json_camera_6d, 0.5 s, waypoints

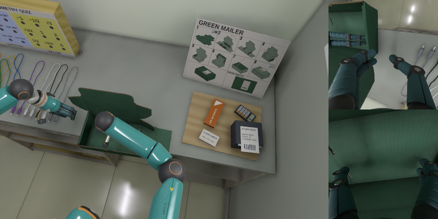R -218 106 1042, -2 27 96, -97 -23 4, 126, tips 0 -85 139, 12 85 140, -12 84 141. L -412 25 968, 30 40 87, -94 -2 33, 27, tips 0 22 146, 12 -23 147, -12 -22 147. Base. Camera 1855, 3 -42 -91
{"right": {"position": [-0.218, 0.106, 1.042], "rotation": [-0.230, 0.936, -0.267, -0.973, -0.226, 0.044], "gripper": 0.126, "thumb": [0.000, -0.085, 0.139], "index": [0.012, 0.085, 0.140], "middle": [-0.012, 0.084, 0.141]}, "left": {"position": [-0.412, 0.025, 0.968], "rotation": [-0.154, 0.917, -0.368, -0.942, -0.024, 0.335], "gripper": 0.027, "thumb": [0.000, 0.022, 0.146], "index": [0.012, -0.023, 0.147], "middle": [-0.012, -0.022, 0.147]}, "base": [0.000, 0.000, 0.000]}

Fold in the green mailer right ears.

{"right": {"position": [-0.218, 0.115, 1.058], "rotation": [-0.234, 0.934, -0.268, -0.972, -0.231, 0.046], "gripper": 0.126, "thumb": [0.000, -0.073, 0.145], "index": [0.012, 0.076, 0.144], "middle": [-0.012, 0.073, 0.146]}, "left": {"position": [-0.430, -0.006, 0.983], "rotation": [-0.157, 0.934, -0.322, -0.780, 0.083, 0.620], "gripper": 0.021, "thumb": [0.000, 0.020, 0.146], "index": [0.012, -0.019, 0.147], "middle": [-0.012, -0.019, 0.147]}, "base": [0.000, 0.000, 0.000]}
